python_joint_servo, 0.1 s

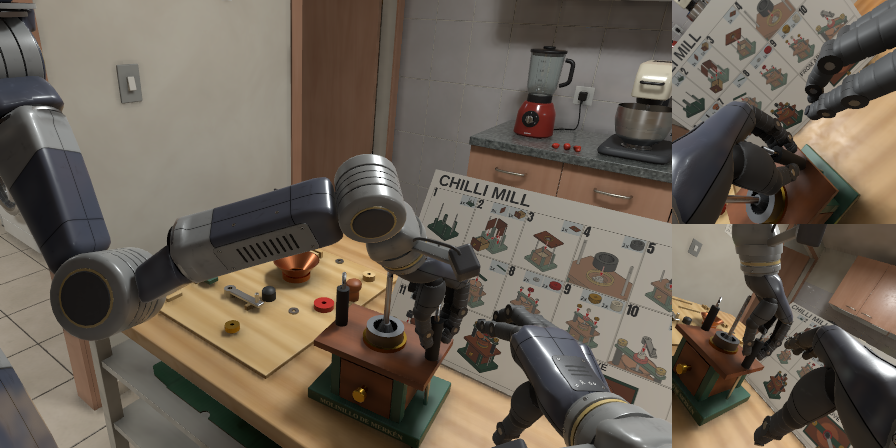R joints 37 51 -50 46 115 -81 -85, 580 -141 1034, 5 66 -75, 26 72 64, 96, tips 15 -12 123, 21 106 124, 4 106 125, -13 107 122, -28 104 102. L joints -52 46 30 70 -47 -81 40, 571 -32 1018, 2 0 -100, -94 -34 -2, 11, tips 15 -32 125, 24 -57 125, 6 -58 125, -10 -43 56, -22 -42 51. Torso joints 703. Base. Camera 269 -473 1392, 31 86 -40, 94 -33 3
right.servo_j([0.641, 0.889, -0.877, 0.806, 2.006, -1.406, -1.483])
right.gripper.move(0.096)
right.move_thumb(0.015, -0.012, 0.123)
right.move_index(0.021, 0.106, 0.124)
right.move_middle(0.004, 0.106, 0.125)
right.move_ring(-0.013, 0.107, 0.122)
right.move_little(-0.028, 0.104, 0.102)
left.servo_j([-0.916, 0.797, 0.518, 1.227, -0.824, -1.414, 0.703])
left.gripper.move(0.011)
left.move_thumb(0.015, -0.032, 0.125)
left.move_index(0.024, -0.057, 0.125)
left.move_middle(0.006, -0.058, 0.125)
left.move_ring(-0.010, -0.043, 0.056)
left.move_little(-0.022, -0.042, 0.051)
torso.move(0.703)
base.move(0.000, 0.000, 0.000)

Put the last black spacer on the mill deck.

right.servo_j([0.640, 0.890, -0.877, 0.805, 2.006, -1.406, -1.483])
left.servo_j([-0.915, 0.797, 0.518, 1.226, -0.823, -1.413, 0.702])
left.gripper.move(0.016)
left.move_thumb(0.015, -0.029, 0.125)
left.move_index(0.024, -0.061, 0.125)
left.move_middle(0.006, -0.062, 0.125)
left.move_ring(-0.011, -0.042, 0.057)
left.move_little(-0.021, -0.042, 0.051)
